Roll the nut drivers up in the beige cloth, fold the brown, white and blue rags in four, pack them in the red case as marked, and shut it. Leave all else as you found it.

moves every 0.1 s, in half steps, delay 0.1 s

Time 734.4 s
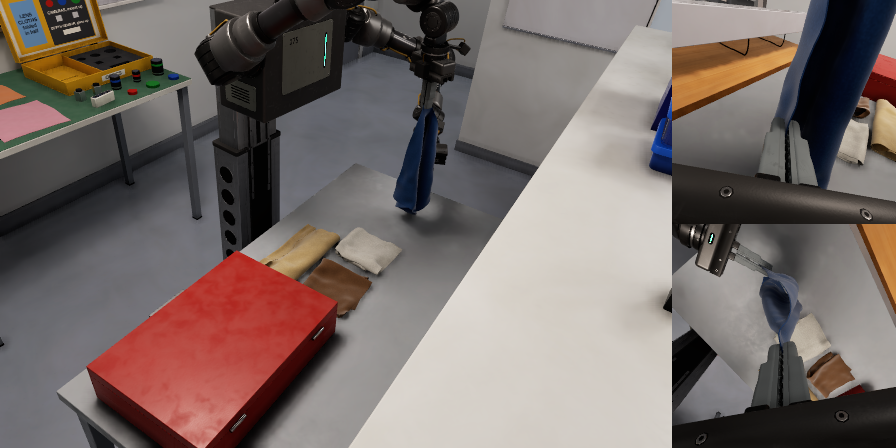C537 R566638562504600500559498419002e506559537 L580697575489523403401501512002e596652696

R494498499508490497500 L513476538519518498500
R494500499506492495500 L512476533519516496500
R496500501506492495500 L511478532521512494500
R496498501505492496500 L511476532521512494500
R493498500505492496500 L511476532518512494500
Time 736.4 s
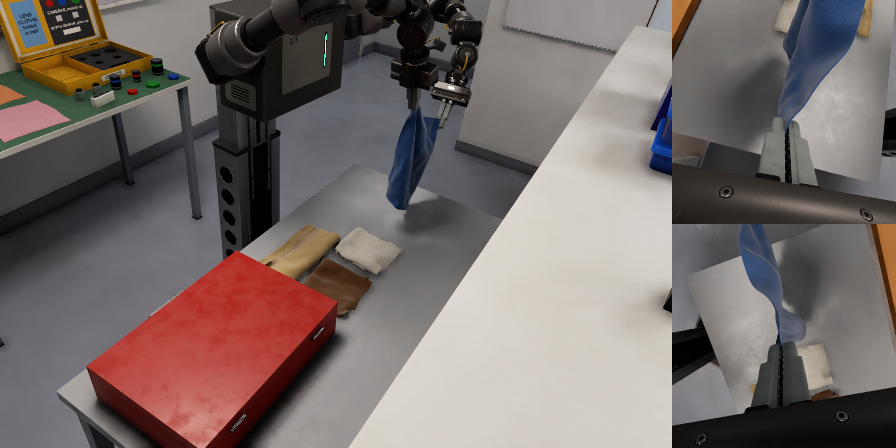C537 R558640564516597521579500439002e496562514 L588672608471581449413501550002e600608706

R486522508505494496500 L496478528519508488500
R486522508505494496500 L495480526520508490500
R486522508505494496500 L495482524520508490500
R486522508 L494482522519506488500
R486526508504498499500 L493482520519504488500
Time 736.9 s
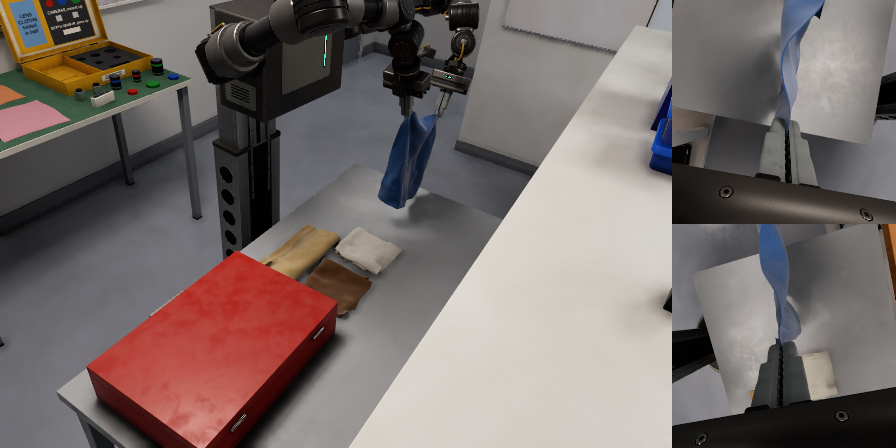C537 R554646566517595525583500444002e495566509 L587667615477591465417500555002e601600702

R484528509 L493482520519500488500
R484532509502498499500 L493482520517500490500
R484532509 L492484519517500490500
R484532509502500499500 L490484520517500490500e495454474
R486530511 L492486519519500488500e492442469
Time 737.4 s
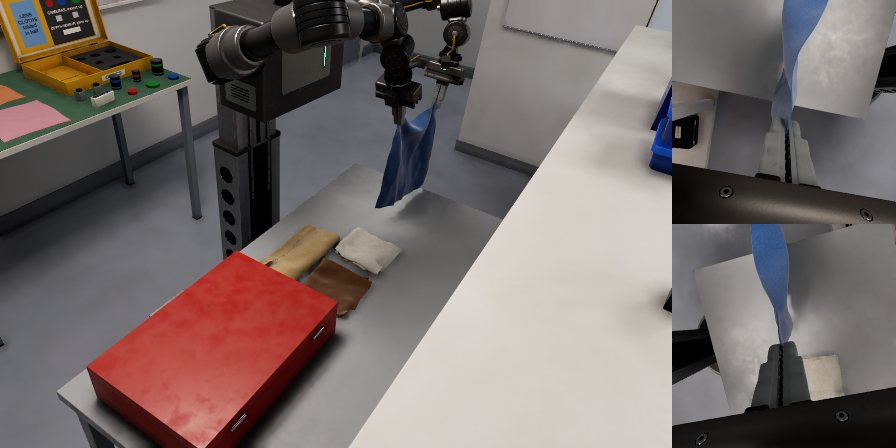C537 R551654569518595527583500444002e496571506 L585663620486597479417500556002e601593696

R488526507503500498500e504512495 L494486515518502487500e489442468
R489522506 L495490514519502488500e488444461
R492516503 L496492511517500490500e488446461
R495510504 L499496506e491466474
L501498502503500498500
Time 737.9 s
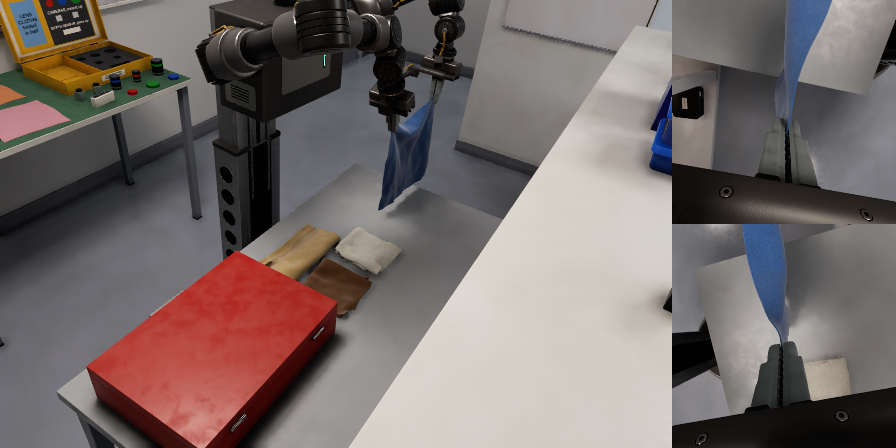C537 R548659570519594529583500444002e497575505 L584660624496600494417500556002e598579688

hold
R501498502
hold
hold
hold
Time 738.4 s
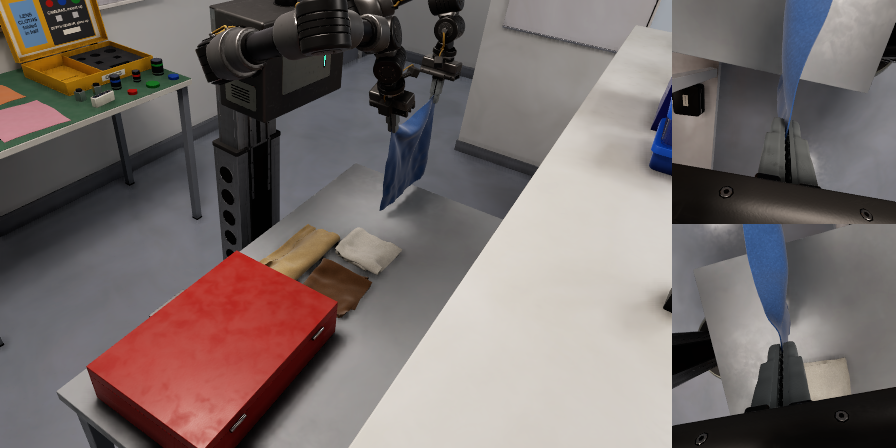C537 R548660571519594529583500444002e497575505 L584660624496600494417500556002e598577686

hold
hold
hold
hold
hold
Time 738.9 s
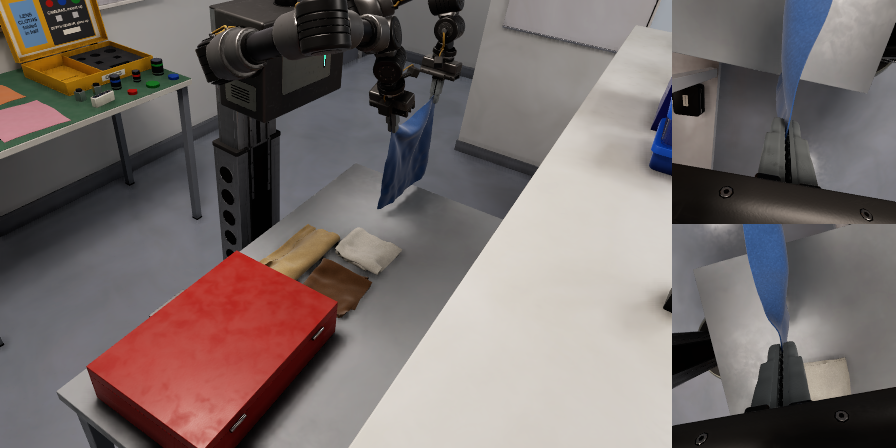C537 R548660571519594529583500444002e497575505 L584660624496600494417500556002e598577686

hold
hold
hold
hold
hold
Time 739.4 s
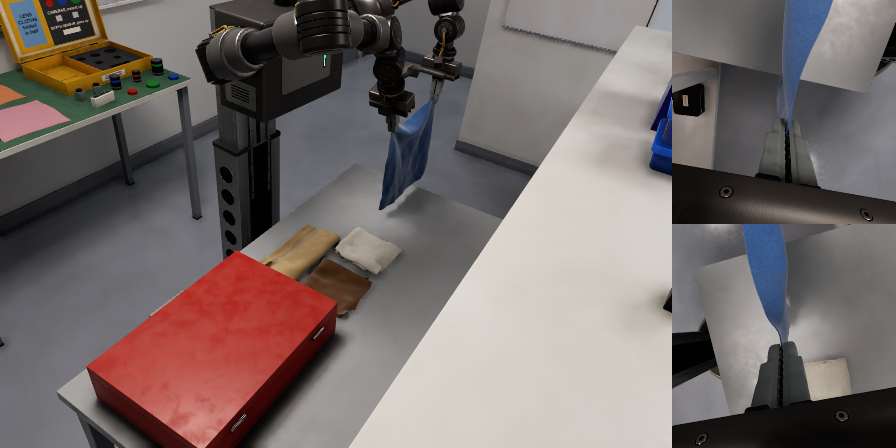C537 R548660571519594529583500444002e497575505 L584660624496600494417500556002e598577687

hold
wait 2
R498506494 L499510498
R497512490 L499520496
R496518485 L500528493
R501520484 L503528490
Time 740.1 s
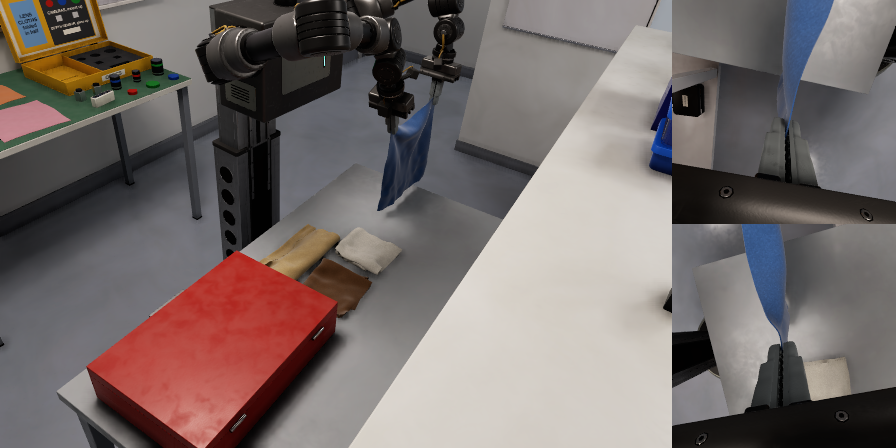C537 R548661570519594529583500444002e497576504 L584662624496600494417500556002e598578686

R509522486 L512526489
R516520485500502500500 L518522487
R524518485 L524518485
R527516482 L527516482
R527516480 L530514480
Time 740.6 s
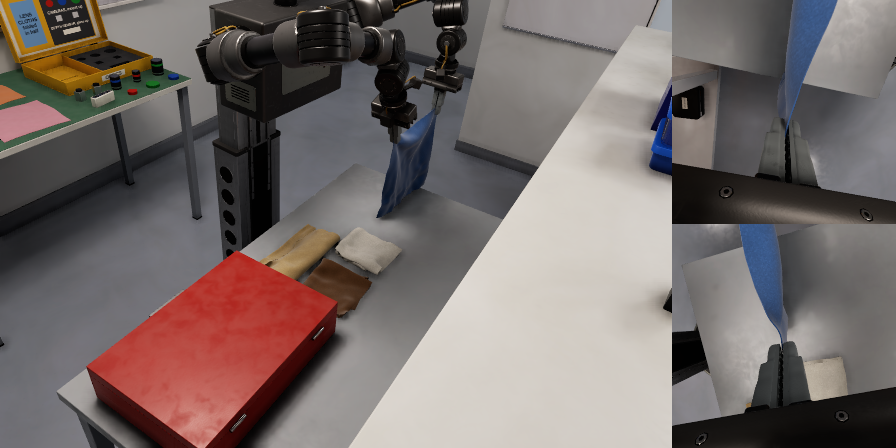C537 R551666566519594529583500444002e498580502 L587668620496600495417500556002e601582682

R529514478499500498500 L529514478
R530512480 L529512478
R530510480 L530510480
R530510480 L530510480
R530510480 L530510480e504502485
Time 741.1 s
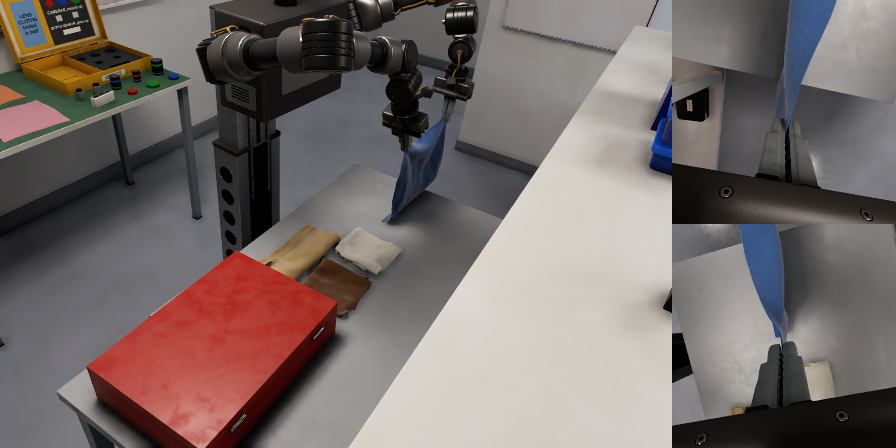C537 R558669561519594528583500444002e500584502 L595672615496600495417500556002e602585677

R530512480 L530512480e503502480
R532514479 L532514479e504508479
R532520476 L532520479e505512476
R534528475 L533528478
R536536475 L536536475
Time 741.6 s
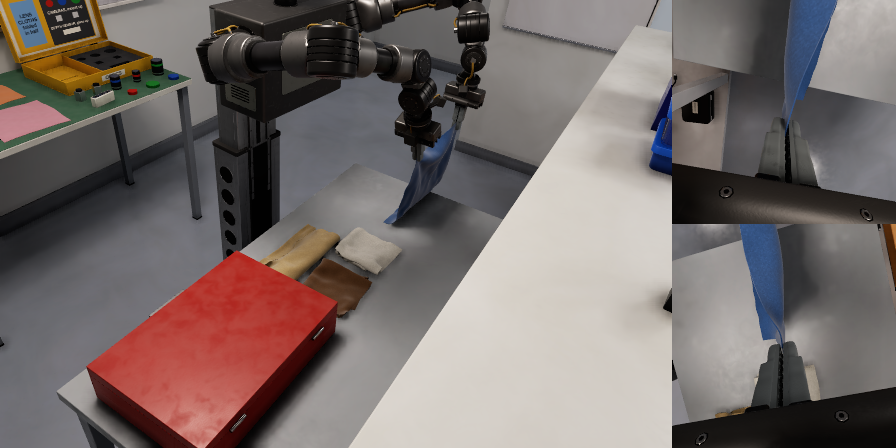C537 R565672556519594528583500444002e503587504 L602675610496600495417500556002e603587672

R539544476e521528512 L540544473
R540552473e522534513 L541550472
R540552473e524538515 L540554473
R538554474e525544516 L536554475
R536554475e523542518 L535552476
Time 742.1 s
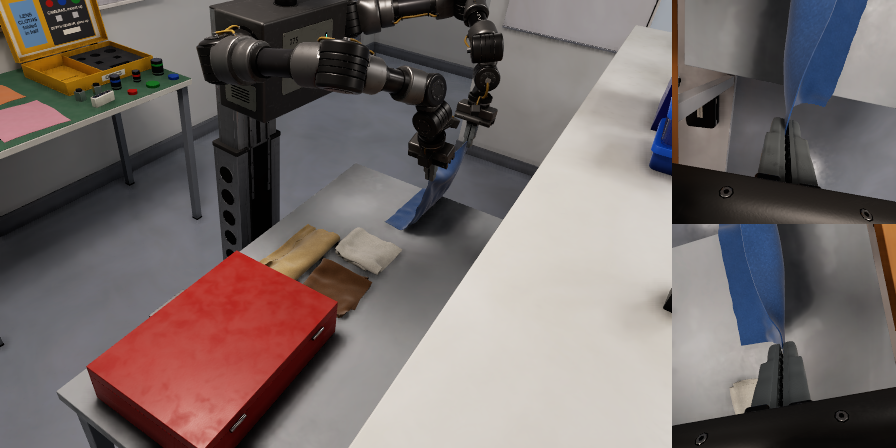C537 R576685549519594528583500444002e508596507 L613687603496600495417499556002e605594663

R532550479 L532550479
R527544482 L528544481499500498500
R521534484 L522534486
R514526489 L514526489
R508514494 L507514492
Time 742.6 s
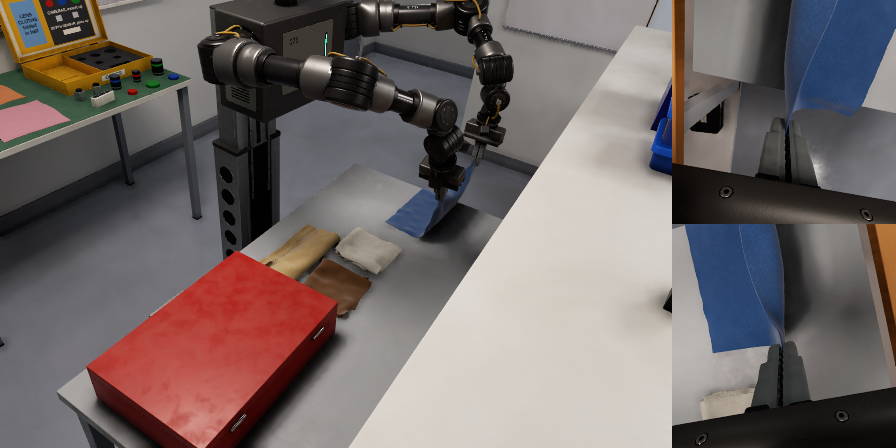C537 R584696544519594528583500444002e513606511 L620698598496600495417500556002e606602655

L503504498
hold
L498500501
L498500501
hold
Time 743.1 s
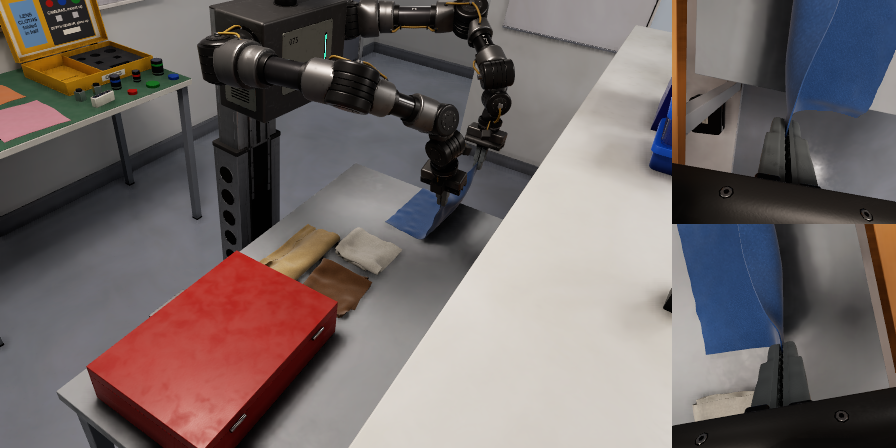C537 R585698543520594528583500444002e514607512 L622701597496600494417500556002e606603653

hold
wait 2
R487502510 L489502508499500498500
R476506521498500497500 L478504517498500497500
R464510529 L468508527498500497500
R460512533499500496500 L463508530498500497500
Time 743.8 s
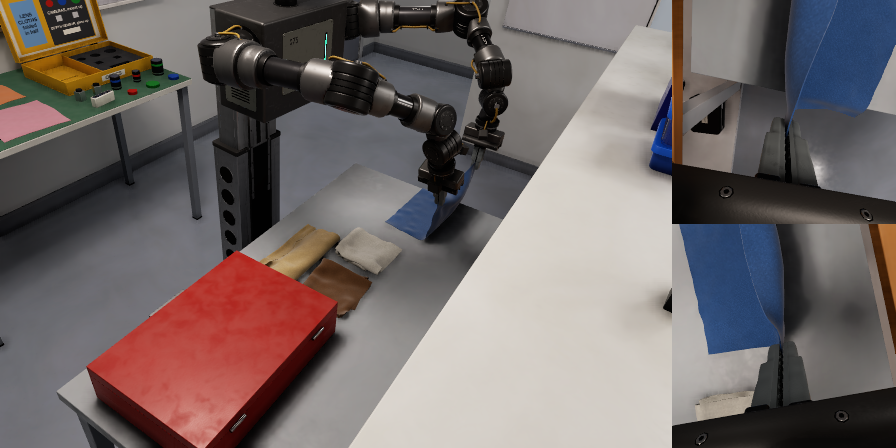C537 R583699544520594527583499444002e513607510 L620702599498600494417502556002e607604656

R457516532499500496500 L463512530496500498500
R458518531498500497500e489500486 L464516529496500498500
R463520528498500497500 L468520527498500497500
R468522527498500497500 L469522526498500497500
R469526526498500497500 L471524524498500497500
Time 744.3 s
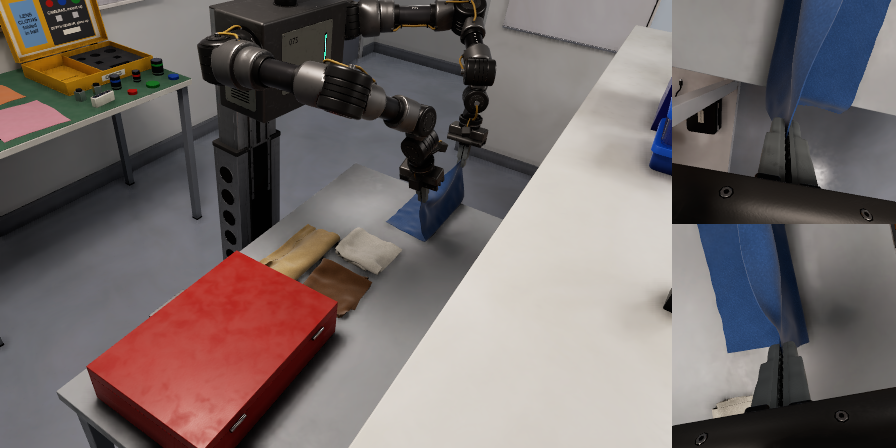C537 R573703552524594525582495443002e510608506 L611705606500600491417505556002e608605666

R470528523498500497500 L472526523496500495500
R470532523498500497500 L474530522
R472534523496502495500 L476532521498500497500
R477532520496502495500 L480530517496500495500e500514507
R478532517 L482530516496500495500e500514507
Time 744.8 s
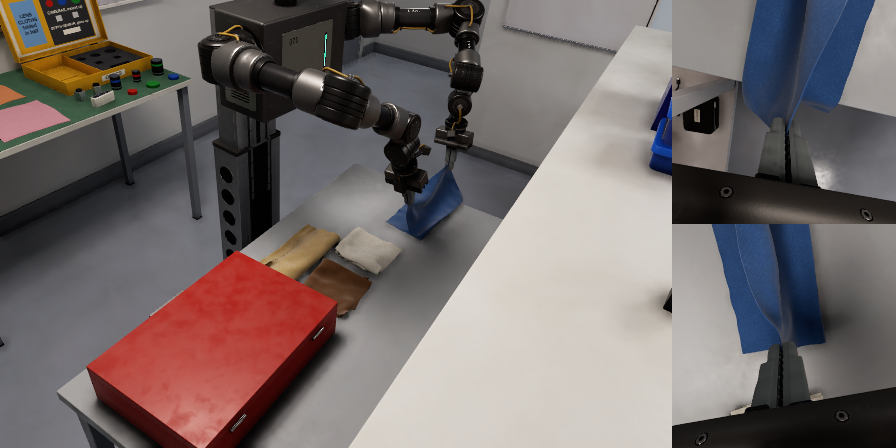C537 R565711558527593523582491443002e509613505 L604712612504599489417509555002e608610671

R481530514498500497500 L484528515498500497500e500520507
R482528513 L485526514498500497500e500532517
R485528514499500496500 L487526512498500497500
R487528512499500496500e504518505 L490526513498500497500e497534520
R487528510498502497500 L488526511498500497500
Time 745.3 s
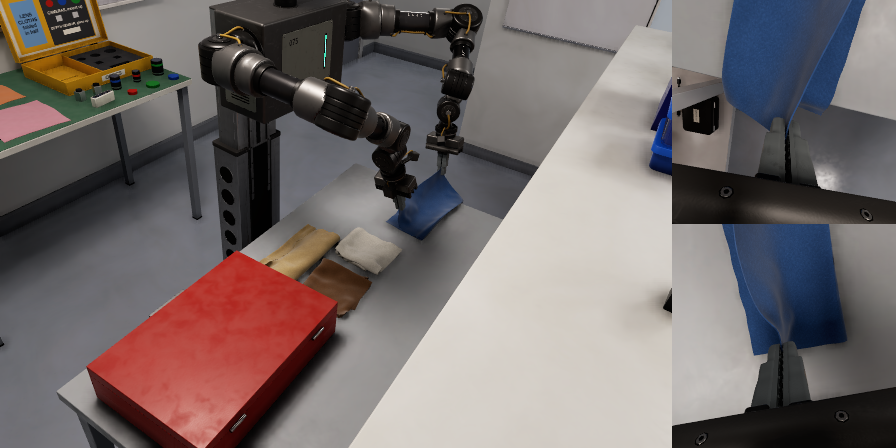C537 R561719562530593521581487443002e510620505 L600719616507599486418513555002e608616674

R487526510498502497500 L490526510498500497500
R489526508498500497500 L492524509498500497500
R492524506498500497500 L494522505498500497500
R494524505 L495522504
R495520504499500498500 L496522505
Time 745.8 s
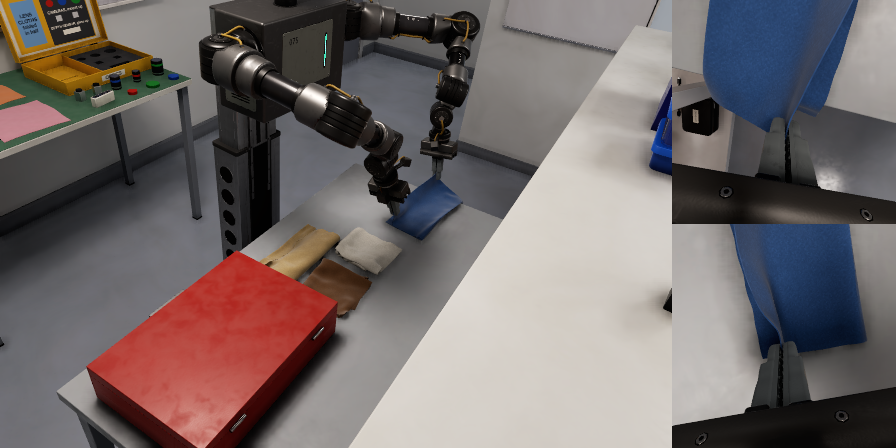C537 R558725564532593520580484442002e510625506 L598725618509598485418516555002e608622677

R495520504 L495520504
R496518505 L497518502
R498514504 L497514502
R498512501 L498508501
L498504501
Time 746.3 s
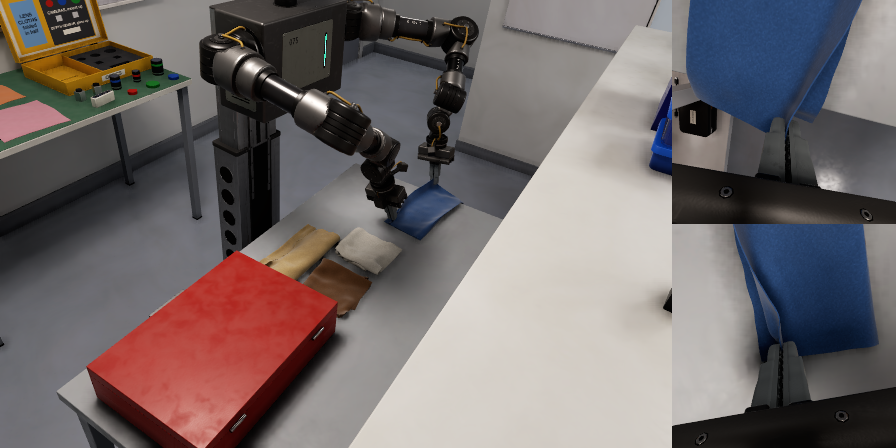C537 R557730566533592519580483442002e510629507 L597731619510598484418517555002e607626677

L500502500
hold
hold
hold
R498500501500500500510 L500500500502500499510
R498500501500500500516 L500498500502500499516
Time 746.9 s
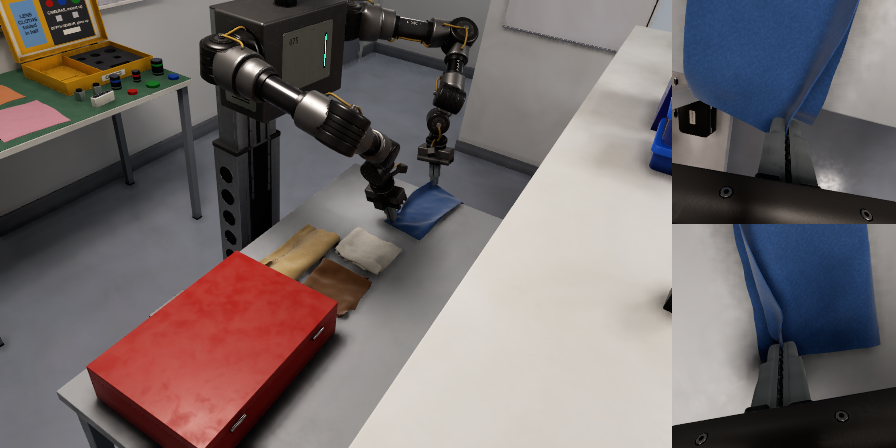C537 R557731566533592519580483442002e510630507 L597732619510598484418517555002e607626677

hold
R500498500500500500521 L497498500499500498522
hold
R498496501500500500509 L498498501500500500509
R497496500 L500496500
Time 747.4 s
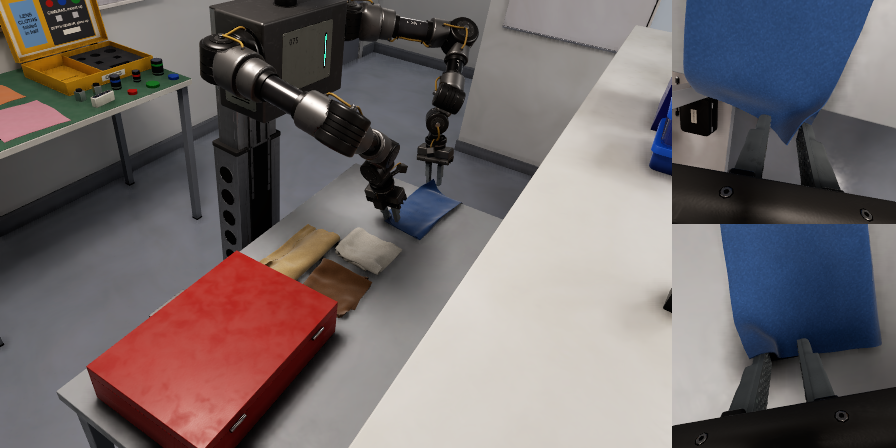C537 R557731566533592519580483442027e510630507 L597731619511598484418518555026e607626677

R497496500 L500494500
R496488498 L498484501
R493476498 L498472504498500501500
R489460496 L498458504
R488450494e496454488 L498452507497500502503
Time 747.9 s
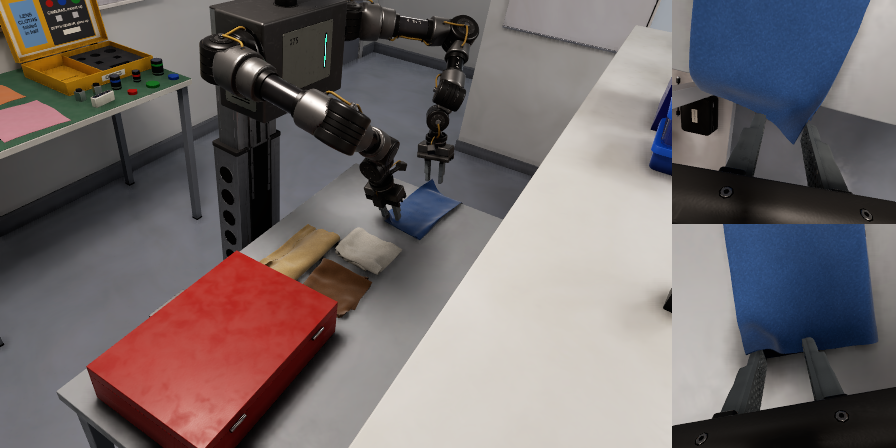C537 R556728565533592519580483442036e510628506 L597728619510598484418517555036e607624678

R486450491 L499454508
R487456490 L500464510498500501500
R491472494 L501480504498500501500
hold
hold
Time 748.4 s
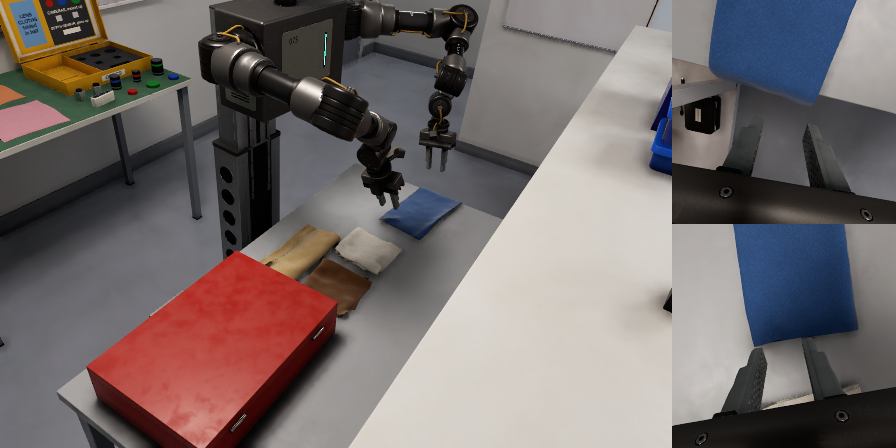C537 R553717564533592519580483442036e508618503 L596718621509598482418518554039e607618683

hold
hold
hold
R499498498
R495488494 L501498502496492508500
R490476487 L502498503494484515500
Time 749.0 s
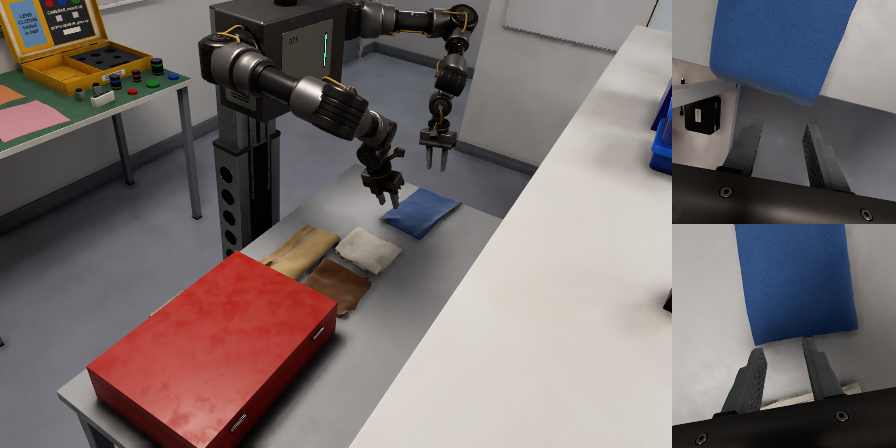C537 R553717563533592519580483442036e508618503 L597718621509598482418517554039e607618684

R486470481502500499500 L504496505492478519500
R483470478 L505496506490478520503
R481472474502500499500 L506496508490478520500
R480474473502500499497e472476473 L508496507492478519500
R478474471e468474471 L510498507492478519500
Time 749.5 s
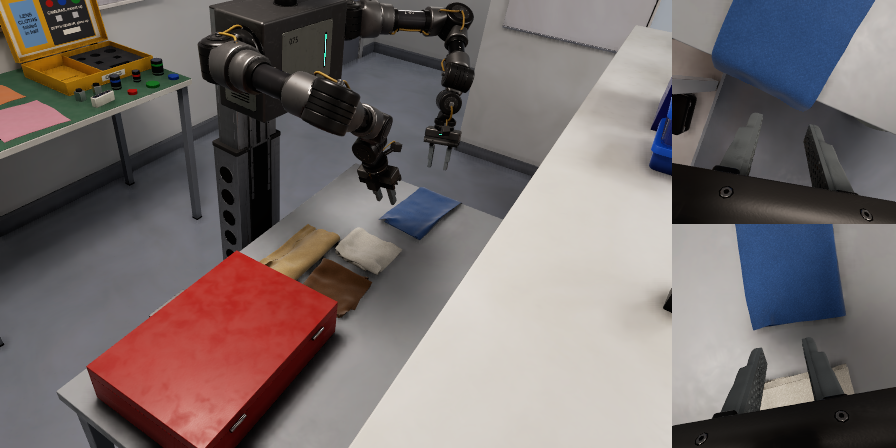C537 R549710558534592520580483442036e503613497 L598718622496597475407506536042e605619692

R479474468502500499500e464476469 L511498504490480520500
R476476465e460480467 L512498506490478520500
R476478465502500499500e456484465 L512496506492478519500
R475478464e454482465 L512496506492478519500
R475478464503500498500e454482469 L514496505492478519503
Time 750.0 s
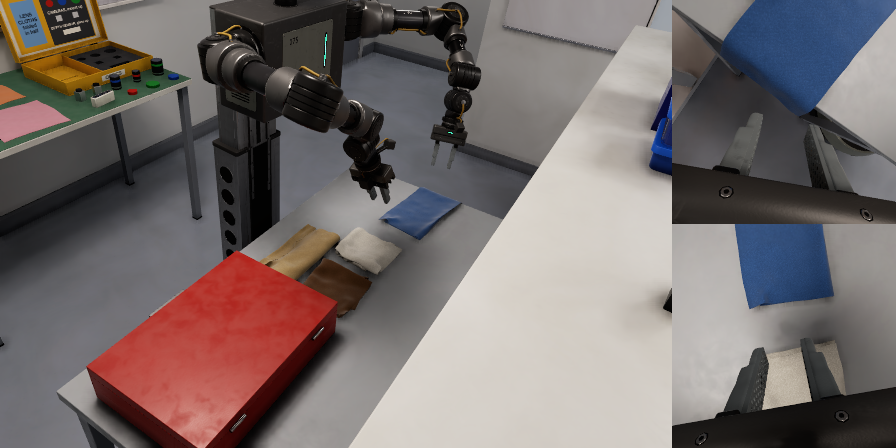C537 R543703550535591521580483442033e494607490 L601717624486593466402492518042e603621700

R474480462 L514498505492480519500
R474480462503498500497 L514498505490480520500
R472482463503498500500 L512498503490478520500
R474482462502500499500 L511498502492478519500
R475484464502500499500 L511496502492478519500
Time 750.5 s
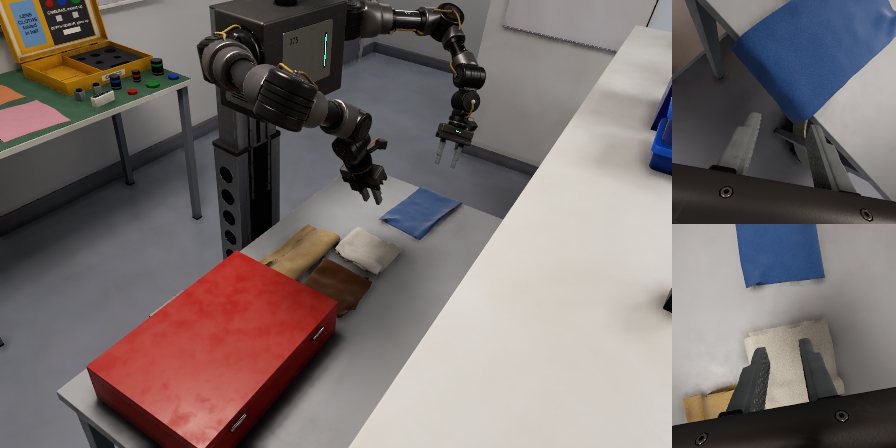C537 R536698540536590523580483442030e481603482 L604716625477587455403475501045e600623705

R474484462 L510496500492478519503
R474484462 L508500501494480522500
R473484460 L506502501497484522500
R472486459e447486482 L507508502498486524500
R469486456e442486483 L509512498499484526500
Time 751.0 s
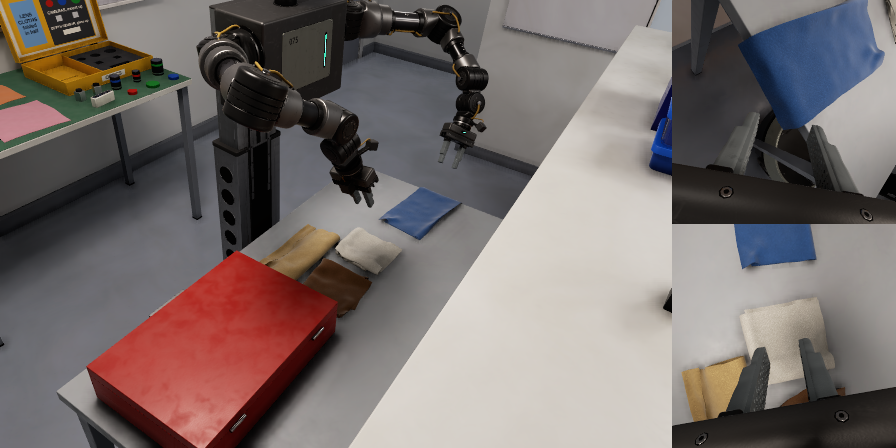C537 R530694530536590524580483442030e467601476 L607716625470579447411457486048e599625708

R468486451e438490484 L509516498499484526500
R466486451500500500497e428502481 L509518498499484526500
R466486448500500500497 L508522501499486526503
R464488449 L507522500499486526500
R467486450 L507526500499484526500
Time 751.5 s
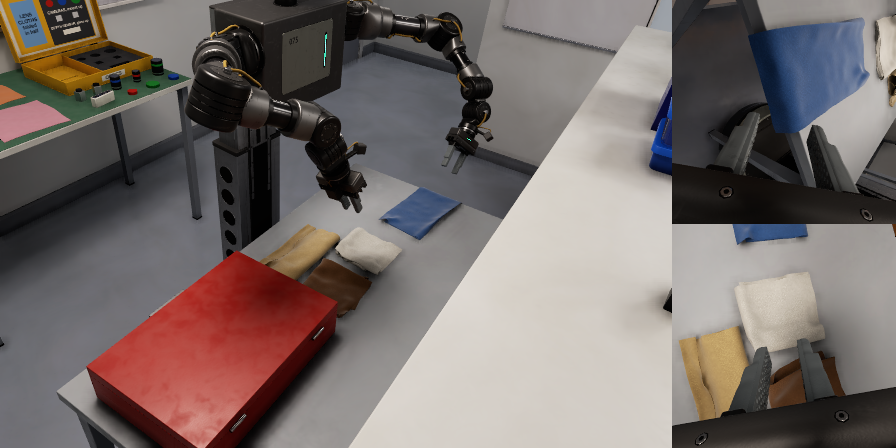C537 R521691518537590524580483442027e451600472 L609721625460571442425438476048e600630704

R467488452 L507526500499484526500
R470488453 L507526500498484524500
R468490454 L506524498500486523500
R470490457 L506524498501486524500
R473492460 L506522495499484526503
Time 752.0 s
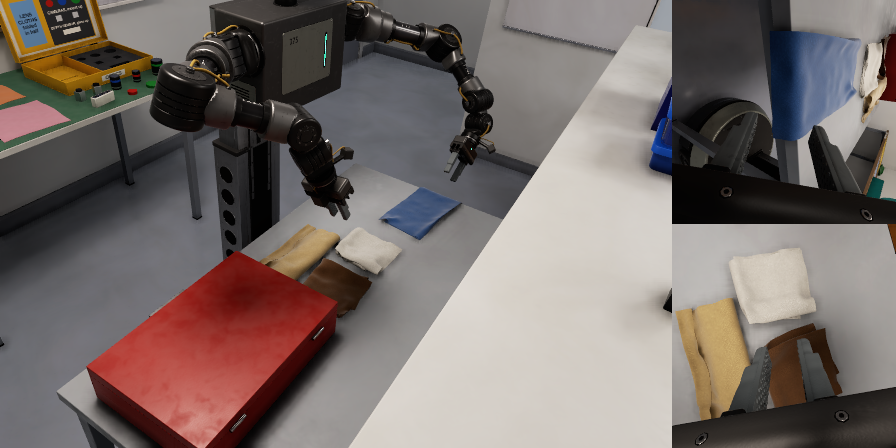C537 R513688506537590524580483442027e435600470 L611727625454561436444424467051e600638699

R476494465 L506520498499484526500
R480494470 L506518498499484526504
R485494476 L504514499499484526500
R487496482 L502510499498486524500
R493498490 L500504497498492514500
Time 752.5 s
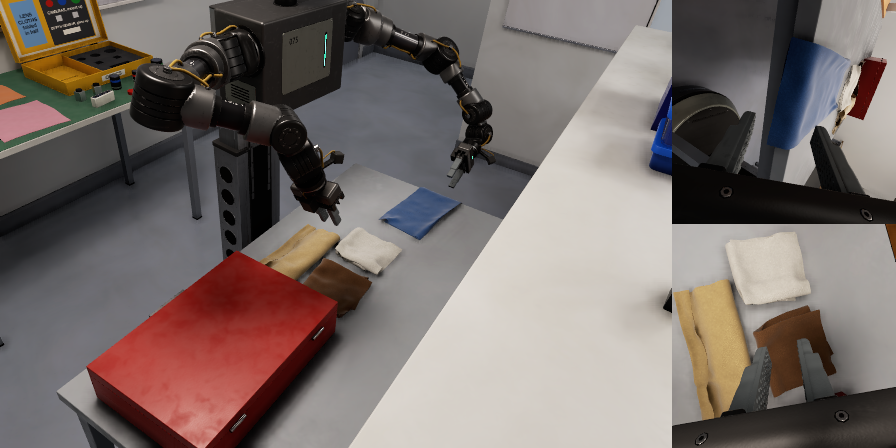C537 R508686498536590524580483442027e426601471 L612732624450549429469413461055e599648695

hold
L500500500500498500500
hold
hold
L498504494492500506500
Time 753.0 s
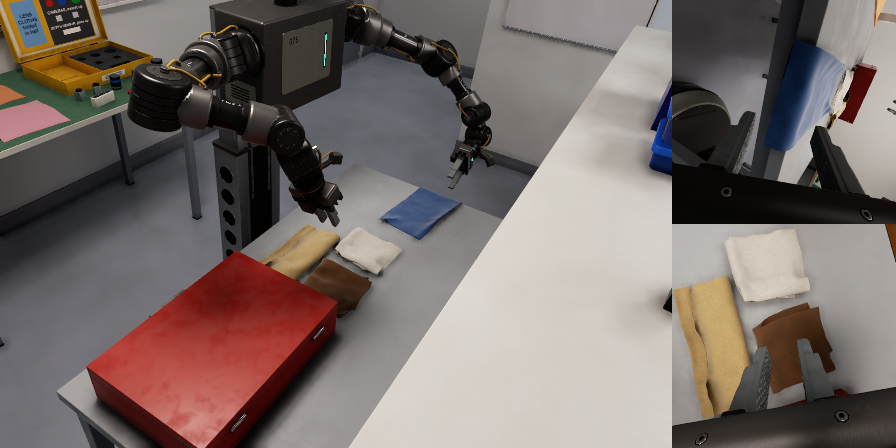C537 R507686497536590524580483442027e425601471 L612732624450547427474412461055e598650694

L494512489486500511503
L494520485480500513500
L494522485480500513500
L490522483480500513500
R500500500 L488518481480500513500
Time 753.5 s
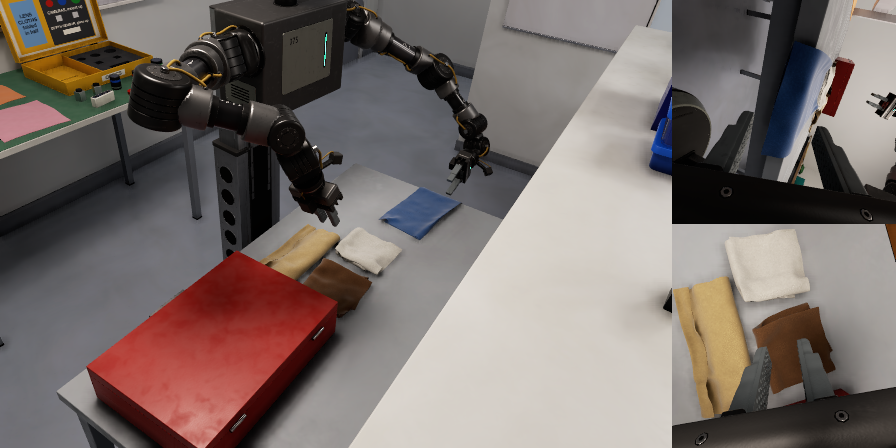C537 R507686497536590524580483442027e425601471 L611736621446532422482405474058e595659687

L487514480478498514500
L488510481481498514500
L486506481487500510500
L484502479494500505500
L485500476
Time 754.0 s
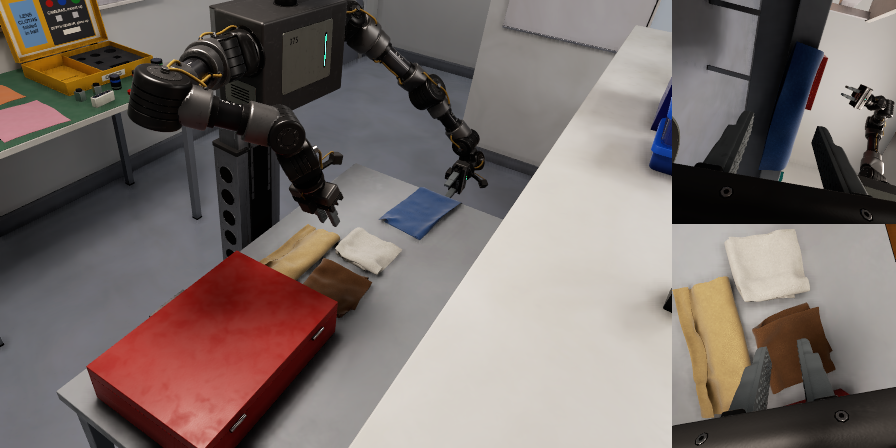C537 R507686497536590524580483442027e425601471 L608739616444514418492401488058e589673674

L485500476498500501500
L485500476498500501500
L486500478498500501500
L488500481498500501500
L490500487498500501500
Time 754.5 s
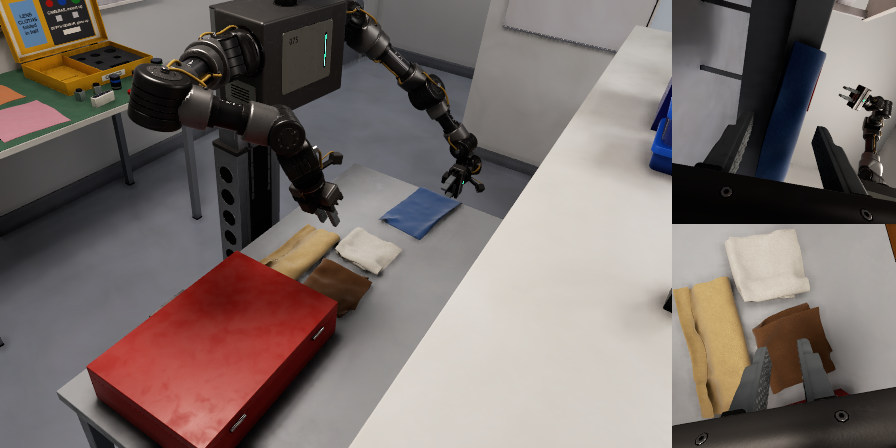C537 R507686497536590524580483442027e425601471 L604739610444512418494401490058e589673675

hold
hold
L500500500
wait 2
L500492500
L500486500497500500500
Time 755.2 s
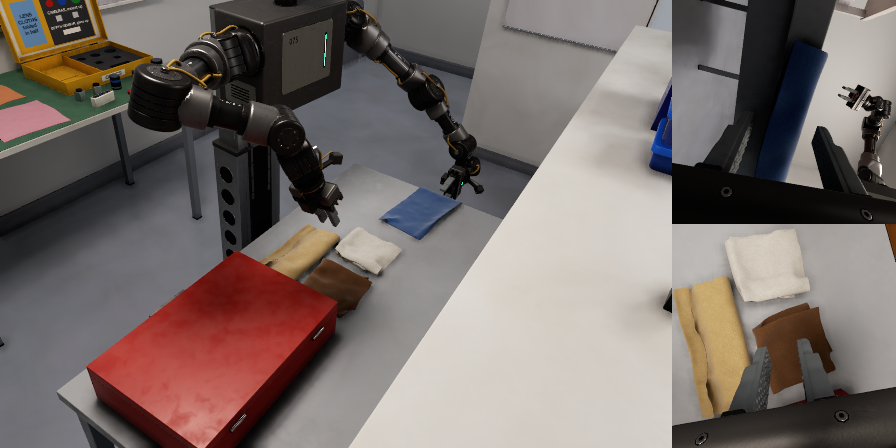C537 R507686497536590524580483442027e425601471 L603739609444511418494401491058e588674674

L500480500
L498480501498500501495
L501484502
L504490505500500500492
L504490505
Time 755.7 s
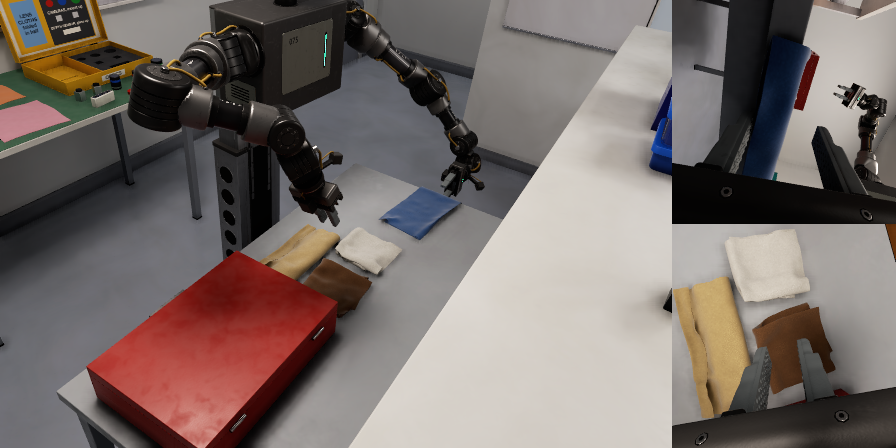C537 R507686497536590524580483442027e425601471 L603735609444510418494401492053e590671679

L505492506500500500496
L505492506502500499500
L502492506503500498496
L501492504503500498500
L501492504503500498496
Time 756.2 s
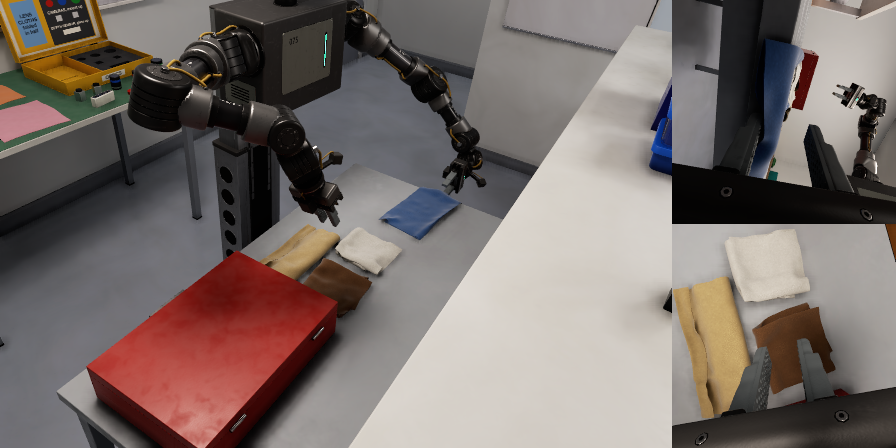C537 R507686497536590524580483442027e425601471 L604733611444511418493401491042e591669682

L501494502505500496500
L499496498505500496496
L498498497503500498500
L499500498503500498500
L500500497
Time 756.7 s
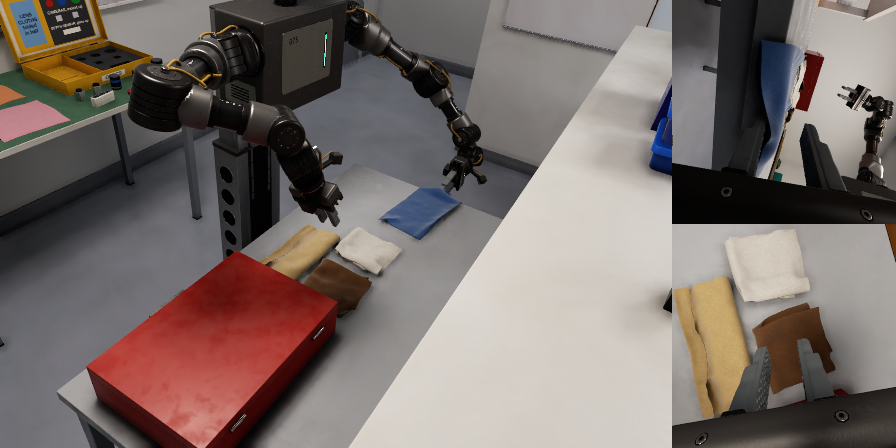C537 R507686497536590524580483442027e425601471 L604732611445516418491401487034e592666685

hold
L499500498
hold
hold
L500500500502500499496
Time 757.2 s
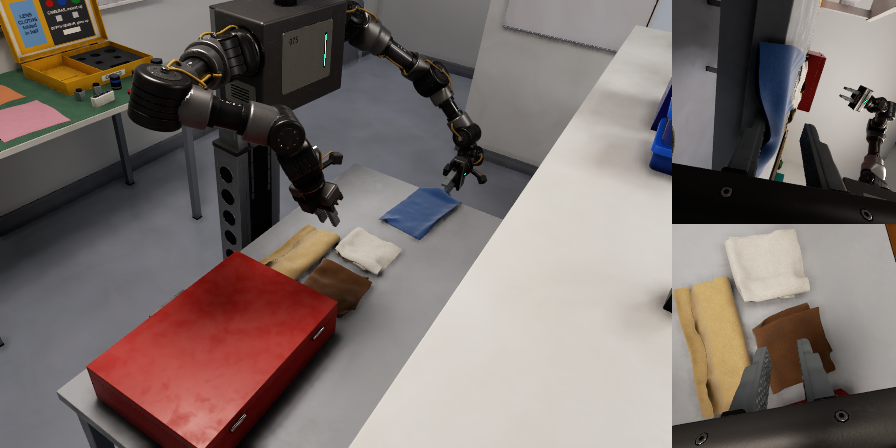C537 R507686497536590524580483442027e425601471 L604732610445517418490401486034e592665685

L499502498503500498492
L496502495503500498500
L495502496504500499496
L496502498504500499500
L499504498503500498495
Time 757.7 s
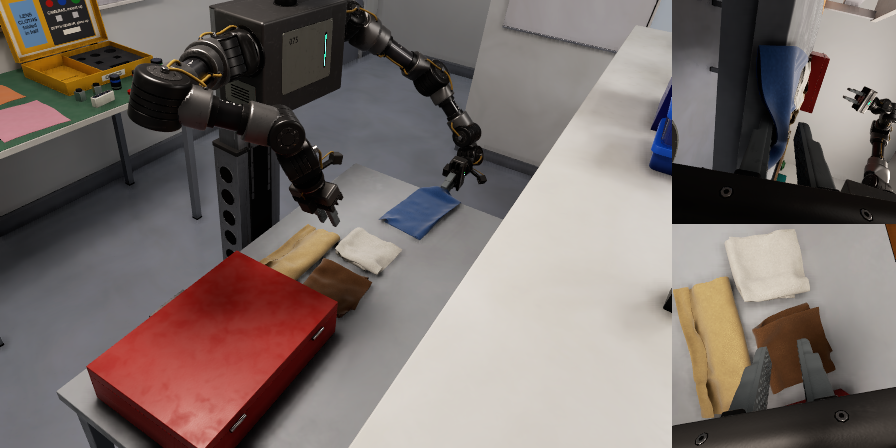C537 R507686497536590524580483442027e425601471 L603732610445519419489402484022e593665686

L499504498503500498500
L500504500502500499494
L501506502502500499500
L501508502502500499497
L501508502503500498500
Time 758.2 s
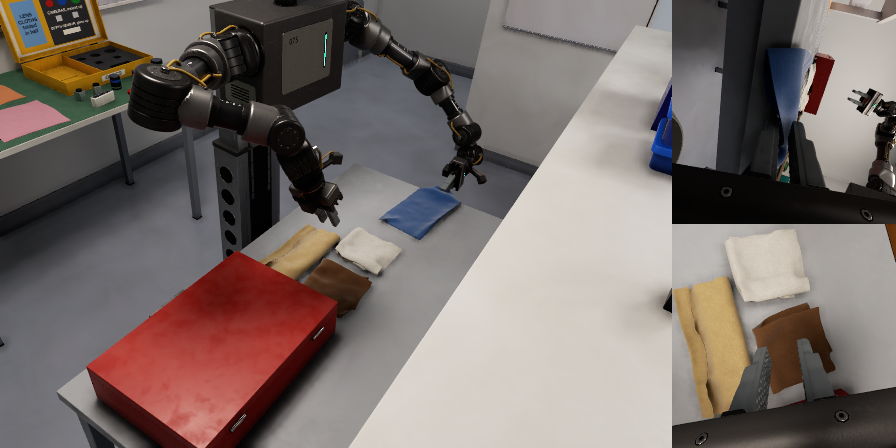C537 R507686497536590524580483442027e425601471 L603733610445522419488402482011e593664686

L501508502503500498495
hold
L500504500502500499500
hold
hold
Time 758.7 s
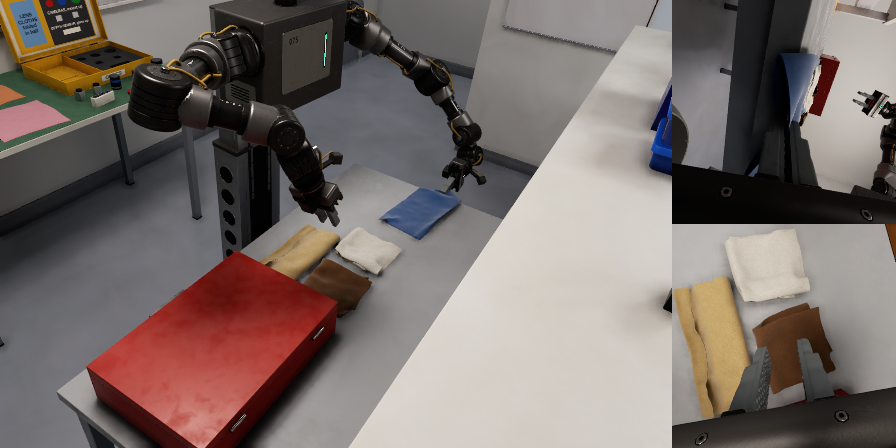C537 R507686497536590524580483442027e425601471 L603735610446524420486403480002e593664685

hold
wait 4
L499492498506500495500
L498484497512500493500
L496476495516502491500
L491474494516502488500
